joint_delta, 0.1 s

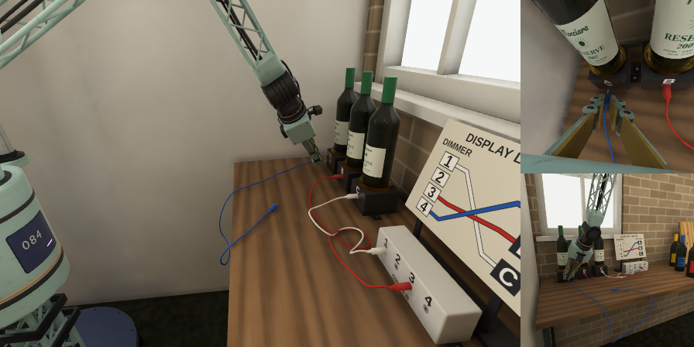R joints -13 53 97 -82 -14 -76, 982 306 61, 45 35 -82, 0 -92 -39, 13. Torso joints 144. Camera 724 -607 466, 4 90 -44, 100 -7 -6

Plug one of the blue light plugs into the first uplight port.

R500502500520499484487
